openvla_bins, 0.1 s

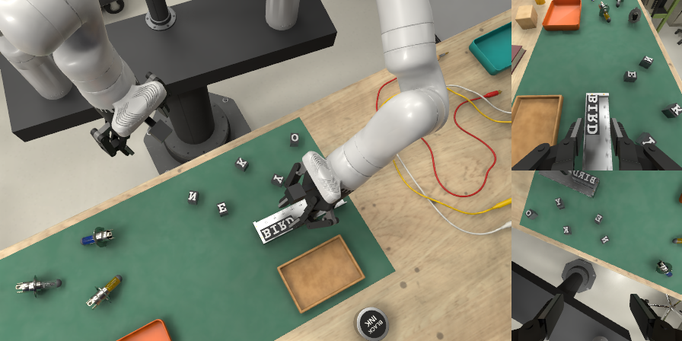R -195 -72 727, 9 33 94, -63 75 -20, 85. L 74 79 807, -52 52 68, -44 -84 31, 38. Camera 1717, 0 -34 -94

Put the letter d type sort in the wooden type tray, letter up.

128 128 128 128 128 128 255 129 130 129 128 128 127 113
